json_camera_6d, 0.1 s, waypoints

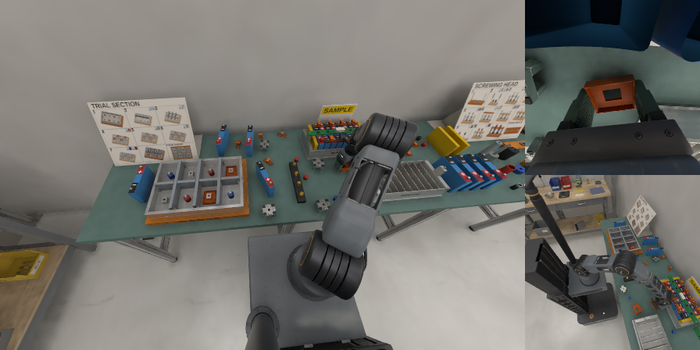R 404 -51 872, 0 56 83, 94 -29 20, 61. Base. Head -5 56. Camera 718, 0 -56 -83
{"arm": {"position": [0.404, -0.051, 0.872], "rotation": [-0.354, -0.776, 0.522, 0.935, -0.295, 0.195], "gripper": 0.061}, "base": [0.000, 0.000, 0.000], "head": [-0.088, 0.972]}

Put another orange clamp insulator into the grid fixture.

{"arm": {"position": [0.403, -0.075, 0.835], "rotation": [-0.353, -0.775, 0.525, 0.935, -0.297, 0.192], "gripper": 0.051}, "base": [0.001, 0.000, -0.001], "head": [-0.089, 0.970]}
